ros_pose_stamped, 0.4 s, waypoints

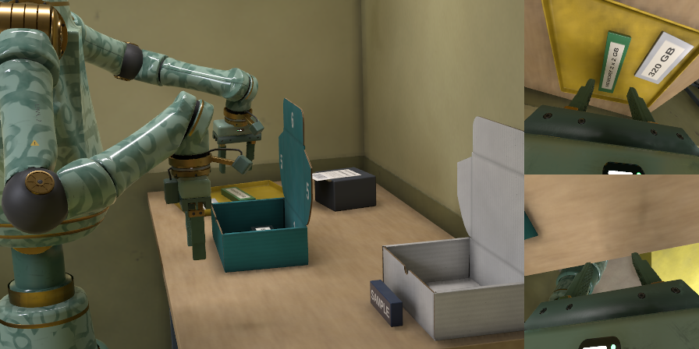R 282 -311 965, 0 0 -100, 1 -100 0, 70. L 457 418 940, -5 24 -97, -98 -18 1, 59. Base. Camera 160 -1687 1377, 17 96 -21, 98 -18 -5
right_pose: {position: {x: 0.2819, y: -0.3110, z: 0.9649}, orientation: {x: -1.000, y: -0.004, z: -0.001, w: 0.002}}
right_gripper: {position: 0.0696}
left_pose: {position: {x: 0.4570, y: 0.4176, z: 0.9404}, orientation: {x: -0.763, y: 0.635, z: 0.097, w: 0.074}}
left_gripper: {position: 0.0588}
base: {forward: 0.0000, left: 0.0000, turn_left: 0.000}

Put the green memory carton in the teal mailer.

right_pose: {position: {x: 0.2822, y: -0.3108, z: 0.9649}, orientation: {x: -1.000, y: -0.004, z: -0.006, w: 0.003}}
left_pose: {position: {x: 0.4584, y: 0.4290, z: 0.9336}, orientation: {x: -0.764, y: 0.633, z: 0.099, w: 0.077}}
base: {forward: -0.0005, left: -0.0001, turn_left: 0.000}
